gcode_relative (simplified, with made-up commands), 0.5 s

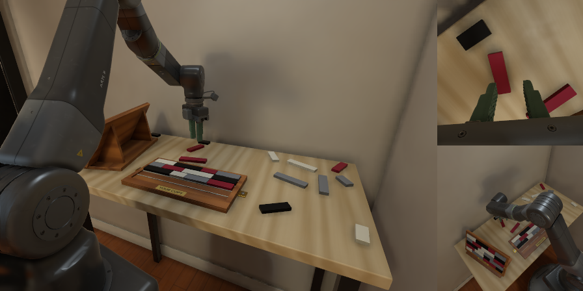R 627 118 61, 2 0 -100, -34 -94 -1, 35. Base. Camera -20 -364 342, 80 47 -37, 51 -86 0

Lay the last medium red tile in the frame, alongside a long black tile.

G91 G1 X9.4 Y11.4 Z-16.7 A0.2 B0.6 C5.4 S34.9
